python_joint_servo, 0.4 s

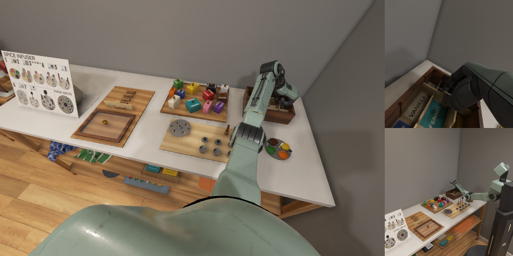R joints -8 59 52 -38 -89 72, 884 -6 66, 21 -1 -98, 38 -92 9, 3, tips 20 44 148, 31 66 150, 8 65 150, -13 43 77. Torso joints 470. Base. Head 35 52. Camera 93 43 624, 51 35 -78, 57 -82 0
arm.servo_j([-0.146, 1.031, 0.909, -0.660, -1.548, 1.264])
arm.gripper.move(0.003)
arm.move_thumb(0.020, 0.044, 0.148)
arm.move_index(0.031, 0.066, 0.150)
arm.move_middle(0.008, 0.065, 0.150)
arm.move_ring(-0.013, 0.043, 0.077)
torso.move(0.470)
base.move(0.000, 0.000, 0.000)
head.move(0.602, 0.900)

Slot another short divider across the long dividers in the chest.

arm.servo_j([-0.163, 1.097, 0.957, -0.663, -1.645, 1.146])
arm.gripper.move(0.018)
arm.move_thumb(0.019, 0.038, 0.149)
arm.move_index(0.031, 0.073, 0.150)
arm.move_middle(0.008, 0.075, 0.150)
arm.move_ring(-0.013, 0.047, 0.079)
head.move(0.599, 0.900)
